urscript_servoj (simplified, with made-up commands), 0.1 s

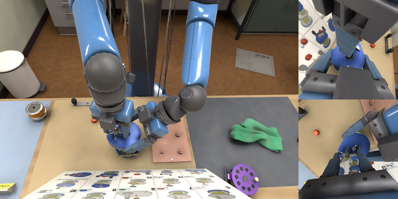R joints -24 27 59 0 -86 32, 545 -3 119, 0 0 -100, 14 99 0, 49. L joints -3 13 56 57 -60 -94, 538 26 79, 25 -75 -62, -95 -32 0, 86. Torso joints 845. Base. Camera 797 95 600, -61 -3 -79, -10 99 4
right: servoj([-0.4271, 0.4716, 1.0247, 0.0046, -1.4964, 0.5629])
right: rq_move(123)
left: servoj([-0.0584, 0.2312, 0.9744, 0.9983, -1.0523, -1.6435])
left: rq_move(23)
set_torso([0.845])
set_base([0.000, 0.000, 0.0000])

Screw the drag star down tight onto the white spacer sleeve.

right: servoj([-0.4270, 0.4825, 0.9967, 0.0005, -1.4854, 1.0691])
right: rq_move(147)
left: servoj([-0.0583, 0.2335, 0.9705, 0.9989, -1.0528, -1.6461])
left: rq_move(44)
set_base([0.000, 0.000, -0.0001])
